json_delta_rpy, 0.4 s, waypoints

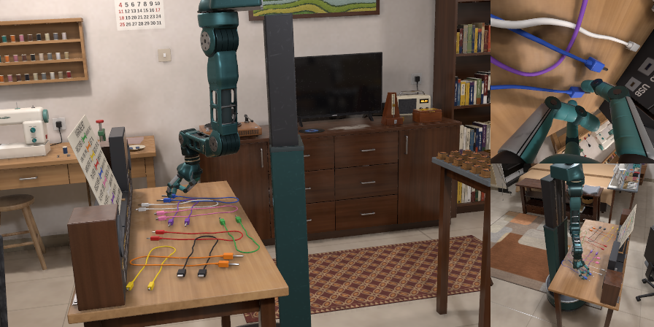R 332 -268 15, 56 -12 -82, 80 -17 57, 37, tips 0 30 106, 22 13 153, -22 13 153. Base. Camera -52 1838 628, 5 -97 -23, -100 -4 -5

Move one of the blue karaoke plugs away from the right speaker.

{"arm": {"position": {"x": -0.3, "y": -0.1, "z": -3.3}, "thumb": {"thumb_x": 0.0, "thumb_y": -0.2, "thumb_z": -0.2}, "index": {"index_x": 0.5, "index_y": 0.1, "index_z": 0.1}, "middle": {"middle_x": -0.5, "middle_y": 0.2, "middle_z": 0.1}}, "base": {"forward": -0.1, "left": 0.0, "turn_left": 0.0}}
